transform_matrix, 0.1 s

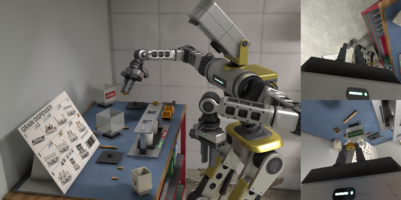R 420 -421 982, 55 33 -77, -53 85 0, 25. L 343 369 976, 0 0 -100, 29 -96 0, 24. Base. Camera 874 1405 1628, -29 -89 -35, -95 32 -3
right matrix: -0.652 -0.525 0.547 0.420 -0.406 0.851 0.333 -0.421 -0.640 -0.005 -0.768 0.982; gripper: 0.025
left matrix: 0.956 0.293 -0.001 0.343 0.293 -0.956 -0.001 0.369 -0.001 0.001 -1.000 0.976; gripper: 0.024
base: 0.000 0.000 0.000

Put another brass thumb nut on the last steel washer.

right matrix: -0.465 -0.795 0.389 0.424 -0.606 0.606 0.516 -0.357 -0.646 0.004 -0.763 0.982; gripper: 0.000
